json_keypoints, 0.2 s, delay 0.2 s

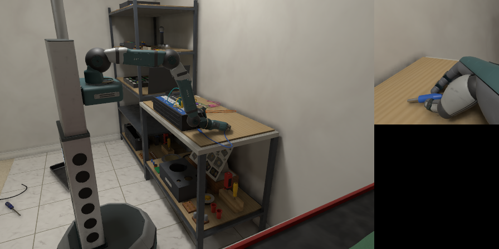R 730 -159 803, 82 36 -45, 41 -91 2, 3, tips 16 34 123, 16 60 124, 7 43 68. Base. Camera -190 -1230 1339, 48 80 -35, 86 -51 0
{"arm": {"points": [632.0, -201.4, 857.1, 725.3, -148.1, 802.5, 734.8, -169.2, 803.0], "thumb": [15.7, 33.6, 123.3], "index": [15.9, 59.8, 124.4], "middle": [6.8, 43.4, 68.3]}, "base": [0.0, 0.0, 0.000]}

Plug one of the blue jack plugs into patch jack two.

{"arm": {"points": [632.1, -201.5, 853.4, 725.9, -149.3, 798.9, 734.3, -167.9, 799.3], "thumb": [15.8, 40.9, 121.4], "index": [16.8, 51.8, 122.1], "middle": [6.8, 43.4, 64.2]}}
